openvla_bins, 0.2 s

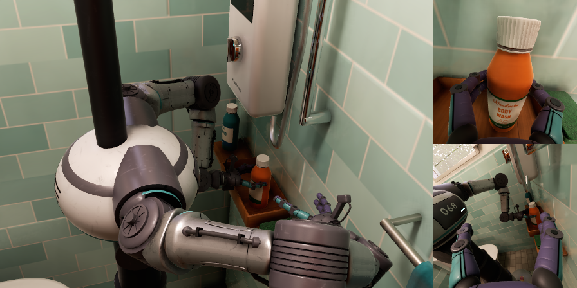R 153 104 800, -43 -47 77, 86 6 51, 83, tips 0 -50 96, 8 49 97, -8 49 97. L 114 86 1168, 95 -3 32, 28 55 -78, 47, tips 0 34 95, 8 -24 96, -8 -24 96. Camera 844, 3 -82 -58

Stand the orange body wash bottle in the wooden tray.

128 128 128 128 128 128 255 128 128 128 128 128 128 128 128 128 128 128 128 128 128 128 135 128 144 130 128 114 131 128 114 131
